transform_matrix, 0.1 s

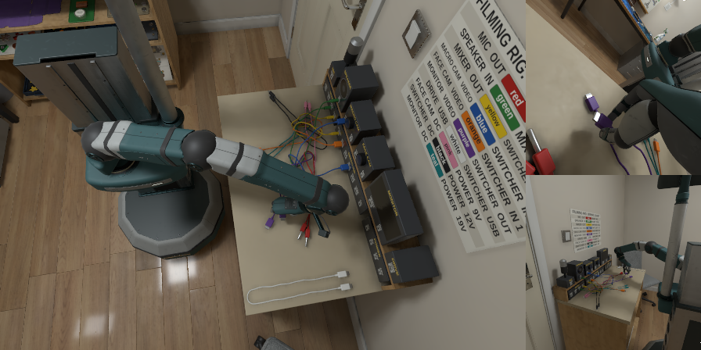R 311 492 49, -14 4 -99, -27 -96 0, 7, tips 15 31 124, 15 62 125, 7 45 63. Base. Camera 552 349 996, -37 10 -92, 18 98 4
matrix: 0.954 -0.266 -0.141 0.311 -0.264 -0.964 0.037 0.492 -0.146 0.002 -0.989 0.049; gripper: 0.007; thumb: 0.015 0.031 0.124; index: 0.015 0.062 0.125; middle: 0.007 0.045 0.063
base: 0.000 0.000 0.000

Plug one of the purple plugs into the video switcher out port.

matrix: 0.954 -0.266 -0.139 0.309 -0.264 -0.964 0.037 0.492 -0.143 0.002 -0.990 0.050; gripper: 0.000; thumb: 0.015 0.042 0.121; index: 0.017 0.051 0.122
base: -0.041 0.000 0.000
